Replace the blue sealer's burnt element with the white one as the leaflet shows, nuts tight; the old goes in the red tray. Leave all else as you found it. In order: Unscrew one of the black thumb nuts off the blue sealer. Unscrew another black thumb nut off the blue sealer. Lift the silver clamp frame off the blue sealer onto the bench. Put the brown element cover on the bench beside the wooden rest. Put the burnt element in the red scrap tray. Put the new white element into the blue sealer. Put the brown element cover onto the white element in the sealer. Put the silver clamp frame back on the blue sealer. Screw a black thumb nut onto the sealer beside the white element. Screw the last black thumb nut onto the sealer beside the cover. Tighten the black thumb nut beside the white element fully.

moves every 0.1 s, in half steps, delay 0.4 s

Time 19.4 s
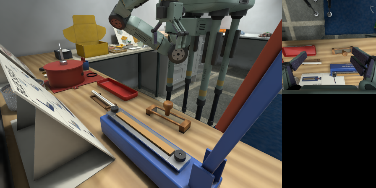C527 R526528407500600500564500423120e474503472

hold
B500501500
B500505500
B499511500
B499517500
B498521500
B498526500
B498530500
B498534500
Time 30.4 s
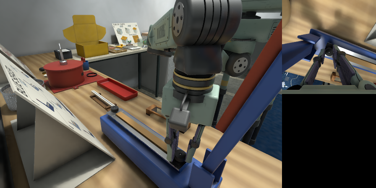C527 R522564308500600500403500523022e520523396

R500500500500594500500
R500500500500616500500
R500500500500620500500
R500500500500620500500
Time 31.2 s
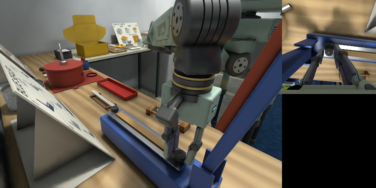C527 R521564308500600500441500581031e521519397

R500500500500622500500e509480504
R500500500500622500500
R500500500500610500487
R500498500500570500500
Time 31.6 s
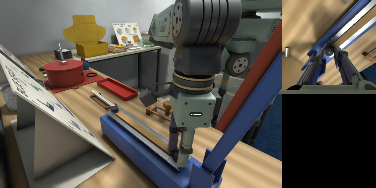C527 R521564308500600500525500597031e523514398

R500498500500514500500
R500500500500452500500
R500500500500406500500
R500502500500386500500
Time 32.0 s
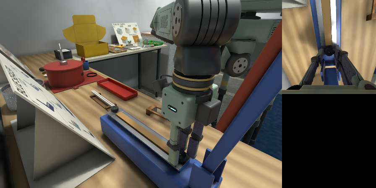C527 R521564308500600500584500554031e525510398

R500500500500380500500
R500500500500382500500
R500500500500380500500
R500500500500380500500
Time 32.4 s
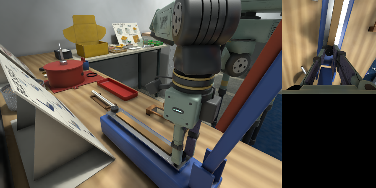C527 R521564308500600500542500591023e523513398

R500500500500380500500
R500500500500378500500
R500500500500380500500
R500500500500380500500
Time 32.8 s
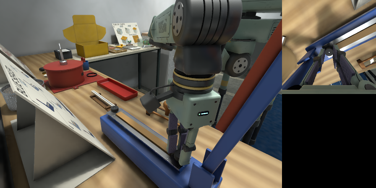C527 R522564308500600500458500591022e521518397

R500500500500388500500
R498500500500430500500
R498500500500472500500
hold
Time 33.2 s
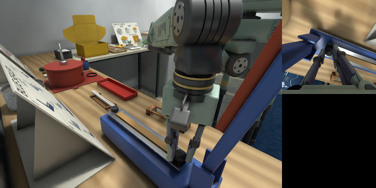C527 R522564308500600500403500524022e520522396

hold
R498500500500550500510e500500498
R500500500500600500508
R500500500500618500500
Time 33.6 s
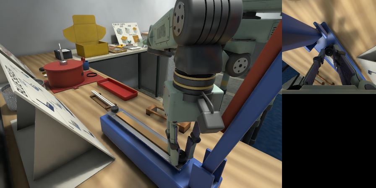C527 R522564308500600500400500492022e520524396

R500500500500620500500
R500500500500622500500
R500500500500622500500
R500500500498620500500
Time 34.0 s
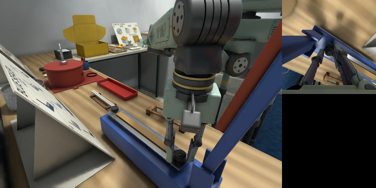C527 R522564308500600500412500547030e520522396

R500500500500622500500
R500500500500622500500
R500500500500620500500
R498500500500622500500
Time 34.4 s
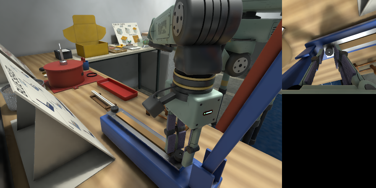C527 R522564308500600500482500598030e522517397

R500500500500610500488e509482502
R500500500500570500500
R500500500500514500500
R500500500500452500500
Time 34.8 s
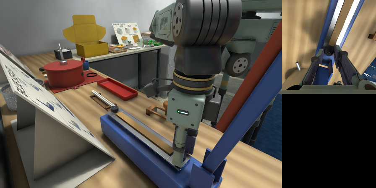C527 R521564308500600500565500576030e524512398

R500500498500406500500
R500500498500386500500
R500500498500382500500
R500500498500380500500
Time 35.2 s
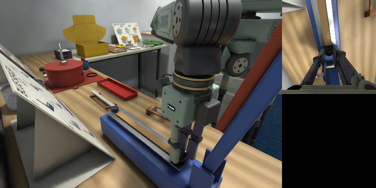C527 R522564308500600500576500565023e524511398

R500500498500380500500
R500500500500378500500
R500500500500380500500
R500500500500380500500
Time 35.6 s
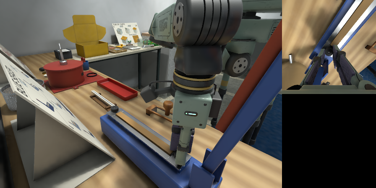C527 R522564308500600500501500600022e522516397

R500500500500382500500
R500500500502382500500
R500500500502386500500
R500500500500430500500
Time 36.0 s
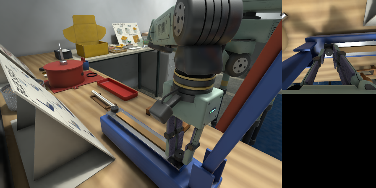C527 R522564308499600500422500563022e521521397

R500500500500480500510
R500500500500544500508e500502498
R500500500500594500500
R500500500498616500500
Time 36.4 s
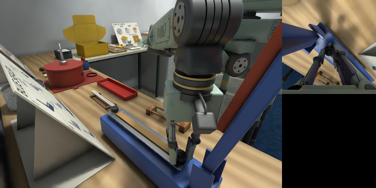C527 R522564308499600500400499494022e520524396

R500500500498620500500
R500500500500618498500
R500500498500620500500
R500500498500622500500
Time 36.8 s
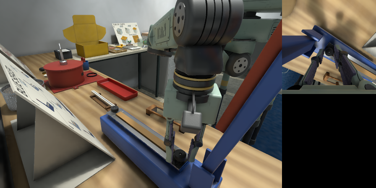C527 R522564308499600500412499548031e520522396

R500500500500620500500
R498498500498620500500
R500500500498620500500
R500500500500620500500
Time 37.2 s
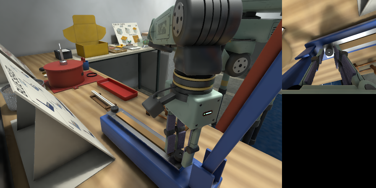C527 R522564308500600500481500598031e522518397

R500500500500614500488
R500500500500570500500
R500498502500516500500
R500500500500452500500
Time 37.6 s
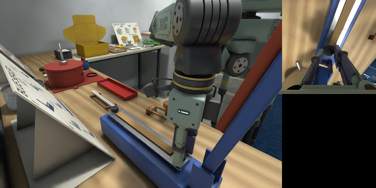C527 R521564308500600500565500576031e524512398

R500500500500404500500e487528497
R500500500500384500500
R500500500500380500496
R500500500502380500500
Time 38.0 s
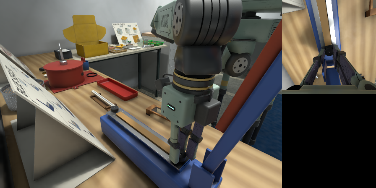C527 R521564308500600500576500565023e524511398

R500500500502382500500
R500500500500382500500
R500500500500380500500
R500500500500380500500
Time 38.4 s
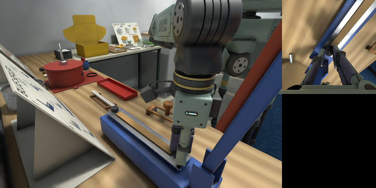C527 R522564308500600500499500600022e522517397

R500500500500378500500
R500500500500380500500
R500500500500386500500
R500500500500430500500
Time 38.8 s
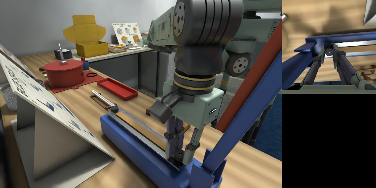C527 R522564308500600500422500563022e520521397

hold
hold
hold
R500500500500550500510
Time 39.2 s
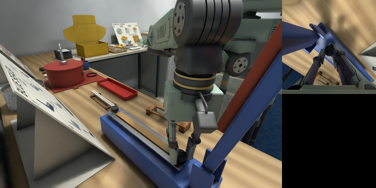C527 R522564308500600500400500494022e520524396

R500500500500598500508e502492500
R498500500500620500500
R500500498500622500500
R500500498500620500500
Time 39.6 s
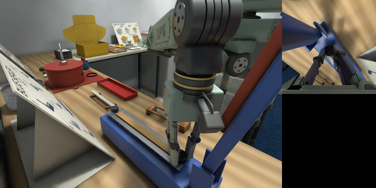C527 R522564308500600500400500506023e520523396

R500500500500618500500
R498500500500622500500
R498500500498622500500
R500498500498622500500
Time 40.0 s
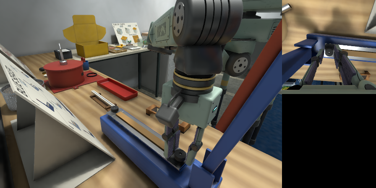C527 R522564308500600500441499581030e521520396

R500500500500620500500
R500500500500622500500
R500500500500614500488
R500498500500568500500
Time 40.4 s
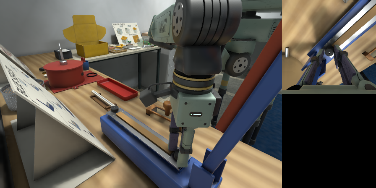C527 R521564308500600500525500597030e522515398

R500500500500514500500
R500502500500452500500e492518500
R500502500500404500500
R500502500500384500500
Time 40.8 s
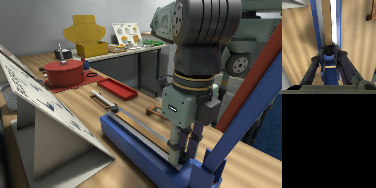C527 R521564308500600500584500554024e524510398

R500502500500378500500
R500502500500378500500
R500502500502380500500
R500502500502380500500
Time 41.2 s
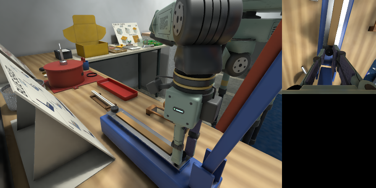C527 R521564308500600500543500590022e523514398

R500502500500382500500
R500502500500380500500
R500502500500382500500
R500502500500380500500
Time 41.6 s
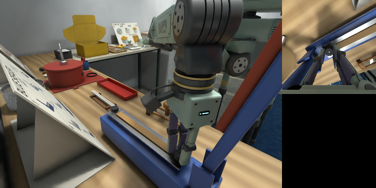C527 R522564308500600500457500590022e521519397

R498502500500388500500
R498502500500426500500e497518495
R500502500500480500510
R500502500500544500508
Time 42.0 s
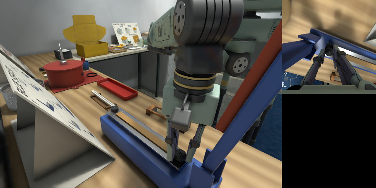C527 R522564308499600500403500525022e520523396

R500500500500594500500
R500498500500616500500
R498500499500622500500
R498500499500622500500
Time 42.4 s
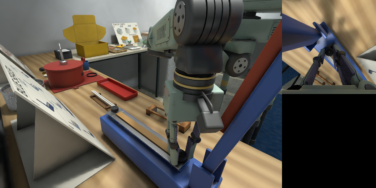C527 R522564308499600500400499507028e520524396

R500500500500622500500
R500498500498620500500
R500500500498620500500
R500500500500622500500e505484503
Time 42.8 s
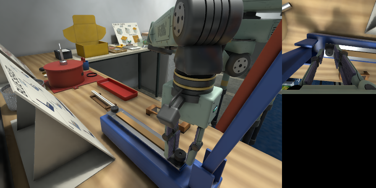C527 R521564308500600501441499581030e521520396

R500500500500622500500
R500500500500620500500
R500500500500612500488
R500500500500570500500
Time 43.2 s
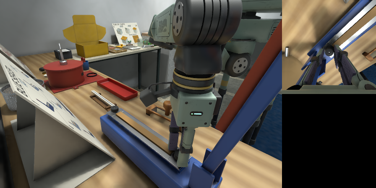C527 R521564308500600500526500597030e522516397

R500500500500516500500
R500500500500452500500
R498500500500404500500
R498500500500382500500
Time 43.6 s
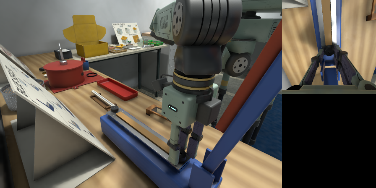C527 R521564308500600500584500554025e524511398

R500500500500380500500
R500500498500380500500
R500500498500380500500
R500500498500382500500
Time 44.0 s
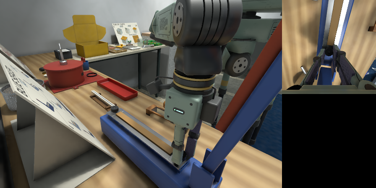C527 R522564308500600500542500591022e523515398

R500500498500380500500
R500500498500380500500
R500500498500378500500
R500500500500380500500
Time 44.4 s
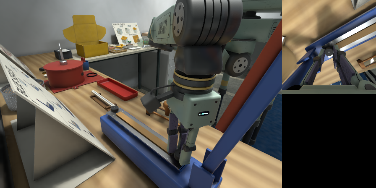C527 R522564308500600500457500590022e521519397

R500500500500388500500
R500500498500430500500
R500500498500474500500
hold
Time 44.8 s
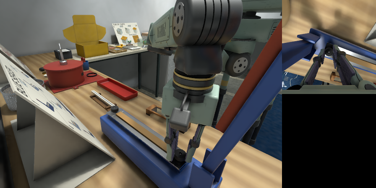C527 R522564308500600500403500524022e520523396

R500500500500500500500
R500500498500508500510
R500500498500550500508
R500500500500594500500
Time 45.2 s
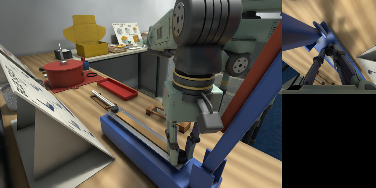C527 R522564308500600500400500493022e520524396

R500500500500618500500
R500500500500620500500
R500500500498622500500
R500500500498622500500
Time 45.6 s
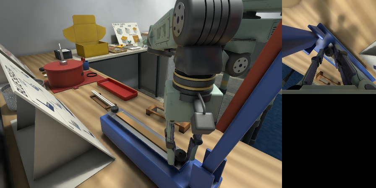C527 R522564308500600500404500527030e520523396

R500498500500618500500
R500500500500622500500
R500500500500620500500
R500500500500618500500e505488503
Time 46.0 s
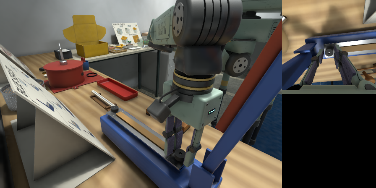C527 R521564308500600500460500592030e521518397

R500500500500622500500e502496500
R500500500500612500488
R500498500500570500500
R498498500500516500500
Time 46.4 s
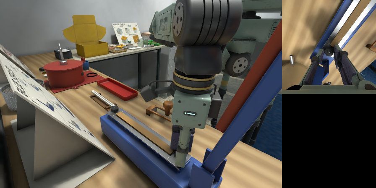C527 R521564308500600500546500589030e523513398

R500500500500452500500
R500500500500406500500
R500500500500384500500
R500500500500380500500
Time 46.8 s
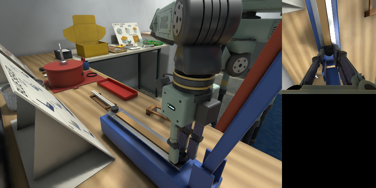C527 R521564308500600500584500555023e524512398

R500500500500378500500
R500500500500382500500
R500500500500382500500
R500500500502382500500e493530496
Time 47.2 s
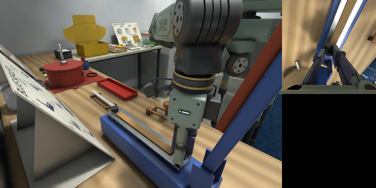C527 R521564308500600500521500598022e522516397

R500500500502378500500
R500500500500382500500
R500500500500378500500
R498500500500388500500e501490506
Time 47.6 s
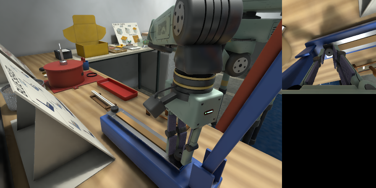C527 R522564308500600500438500578022e520521396

R498500500500430500500
R498502500500480500510
R500500500500544500508
R500500500500594500500
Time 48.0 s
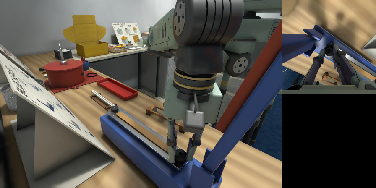C527 R522564308500600500400500504022e520523396

R500500500500618500500
R500500500500622500500
R500500498498620500500
R500500500500622500500
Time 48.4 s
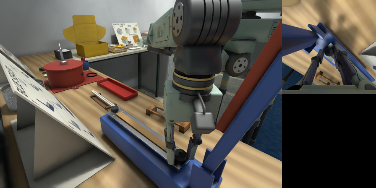C527 R522564308500600500404500526030e520521396

R500500500500622500500
R500500500500620500500
R500500500500622500500e502494501
R500500500500620500500e500500500
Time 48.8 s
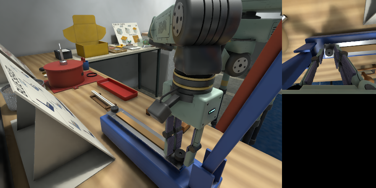C527 R521564308500600500460500592030e522516397

R498500500500622500500
R500498500500612502488
R500500500500570502500
R500500500500514500500
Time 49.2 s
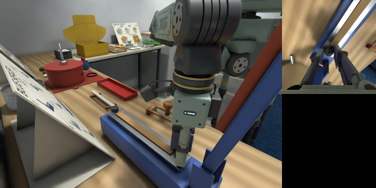C527 R521564308500600500547500588030e523514398

R500500500500452498500
R500500500500406500500
R500500500500386500500
R500500500500380500500
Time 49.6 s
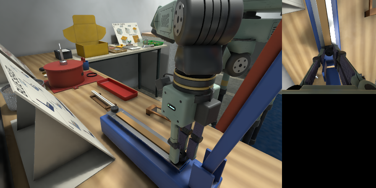C527 R521564308500600501584500555023e524510398

R500500500500380500500
R500500500500378500500
R500500500500378500500e490530494
R500500500500382500500
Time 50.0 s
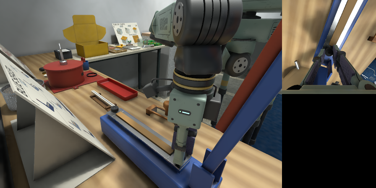C527 R521564308500600500522500597022e522515398

R500500500502380500500
R500500500502380500500
R500500500500378500500
R500500500500390500500
